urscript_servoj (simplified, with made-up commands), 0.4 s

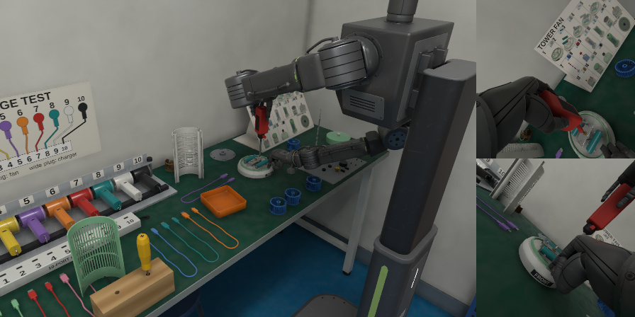R joints -1 8 -40 77 -72 -33 92, 466 -53 842, 51 3 -86, 86 4 51, 0, tips 17 37 67, 14 43 105, 5 37 63, -9 34 56, -19 32 50. L joints 66 9 -90 82 34 -65 66, 540 -83 1029, -1 0 -100, -95 30 1, 35, tips 14 -15 104, 17 -64 105, 4 -63 105, -10 -63 102, -23 -59 92. Torso joints 916. Base. Camera -360 953 1582, 62 -62 -48, -70 -72 2
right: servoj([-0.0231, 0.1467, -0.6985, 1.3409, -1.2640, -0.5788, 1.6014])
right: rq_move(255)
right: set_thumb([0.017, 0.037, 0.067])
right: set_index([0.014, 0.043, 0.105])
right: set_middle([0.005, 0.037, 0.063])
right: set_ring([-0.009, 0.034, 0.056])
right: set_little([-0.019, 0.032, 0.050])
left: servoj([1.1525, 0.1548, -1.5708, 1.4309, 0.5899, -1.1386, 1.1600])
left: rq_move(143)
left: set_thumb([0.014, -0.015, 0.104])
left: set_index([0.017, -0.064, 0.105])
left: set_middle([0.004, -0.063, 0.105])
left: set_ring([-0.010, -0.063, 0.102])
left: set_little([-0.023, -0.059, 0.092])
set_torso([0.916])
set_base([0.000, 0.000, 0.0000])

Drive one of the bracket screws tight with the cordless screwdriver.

right: servoj([-0.0073, 0.1392, -0.6982, 1.3043, -1.2707, -0.5722, 1.6164])
right: set_thumb([0.018, 0.037, 0.068])
right: set_index([0.013, 0.050, 0.106])
left: servoj([1.1429, 0.1476, -1.5741, 1.4088, 0.5843, -1.1243, 1.1553])
left: rq_move(190)
left: set_thumb([0.016, -0.058, 0.085])
left: set_index([0.017, -0.037, 0.096])
left: set_middle([0.004, -0.050, 0.100])
left: set_ring([-0.010, -0.056, 0.100])
left: set_little([-0.023, -0.060, 0.092])
set_base([0.000, 0.000, -0.0001])
